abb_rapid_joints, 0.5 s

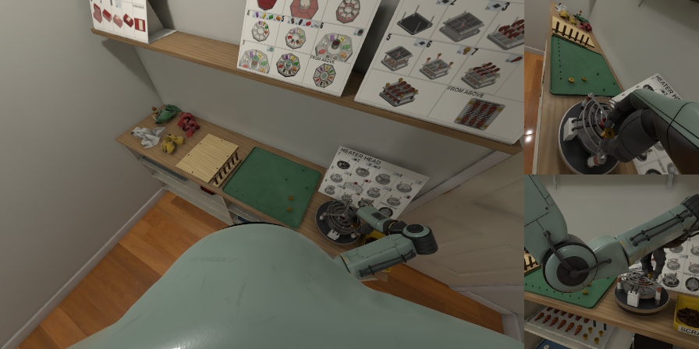R joints 78 19 91 39 -105 -76, 308 -448 1035, 1 0 -100, 98 19 1, 16, tips 19 38 148, 31 75 150, 8 73 150, -13 51 67. Torso joints 839. Base. Camera 101 -8 1807, 56 -5 -83, -10 -100 0
MoveAbsJ [77.5,19.0,91.2,39.3,-104.9,-76.5], vmax, fine, tool0;
g_MoveTo 16.3;
Set_thumb [19.4,38.4,148.1];
Set_index [30.8,74.9,149.5];
Set_middle [7.7,72.7,149.8];
Set_ring [-13.4,51.2,67.2];
Set_torso [839.1];
Set_base [0.0,0.0,0.0];

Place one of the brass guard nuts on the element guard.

MoveAbsJ [80.0,23.8,83.7,39.3,-108.4,-85.0], vmax, fine, tool0;
g_MoveTo 1.8;
Set_thumb [20.5,50.4,144.9];
Set_index [29.8,68.6,147.7];
Set_middle [7.3,66.9,147.1];
Set_ring [-13.4,51.2,67.1];
Set_base [-0.1,0.0,0.0];
